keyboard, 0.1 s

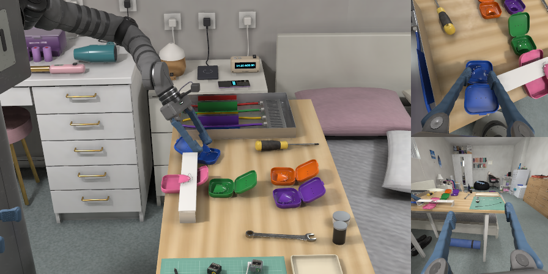R -437 748 1009, 100 7 5, 6 -17 -98, 124. L -35 871 1582, 53 80 -28, -47 0 -88, 43. Camera 1695, -1 47 88, 100 3 0

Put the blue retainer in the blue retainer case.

L> f1 s1 x2
